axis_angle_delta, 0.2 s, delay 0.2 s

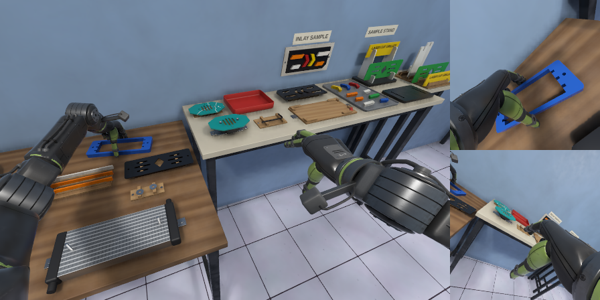R 478 -39 190, 43 23 -87, 77 42 49, 96, tips 15 -10 124, 24 103 125, 6 104 125, -10 40 66, -21 39 60. L 597 590 18, 0 -2 -100, -91 -41 1, 96, tips 15 9 124, 24 -103 125, 6 -103 125, -10 -40 66, -22 -39 60. Base. Camera 104 26 525, 73 21 -64, 28 -96 0

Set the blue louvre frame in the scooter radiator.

right position: 0.0 0.0 0.0; thumb: 0.0 0.0 0.0; index: 0.0 0.0 0.0; middle: 0.0 0.1 0.0; ring: 0.0 0.0 -0.1; little: 0.0 0.0 0.0
left position: 0.0 0.0 0.0; gripper: 8.1; thumb: 0.0 -0.7 0.1; index: 0.0 0.9 0.0; middle: 0.0 0.9 0.0; ring: 0.0 0.0 0.0; little: 0.0 0.1 0.0
base: 0.0 0.0 0.0
